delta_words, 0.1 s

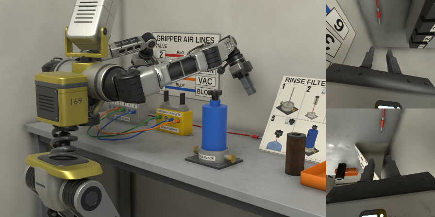R 348 280 1849, 44 87 -22, 45 0 89, 32. L -112 279 2305, -22 87 44, -89 0 -45, 31. Base. Camera 475, 0 18 98, 100 0 0

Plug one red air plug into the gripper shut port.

R right 1 down 5 away 1 L right 1 down 5 away 1 B500500500
